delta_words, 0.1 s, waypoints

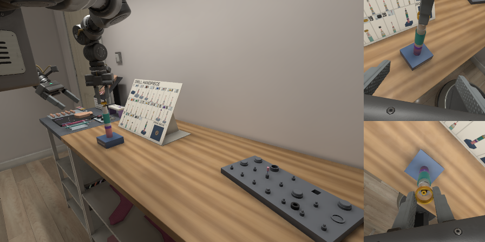R -362 181 903, 0 100 0, 99 0 11, 28. L -507 180 883, 74 68 -1, -2 0 -100, 110. Camera 390, -2 31 95, 100 5 0

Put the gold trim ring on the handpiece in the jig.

R down 27 near 1 tipaway 1 close 28 L up 1 ccw 1
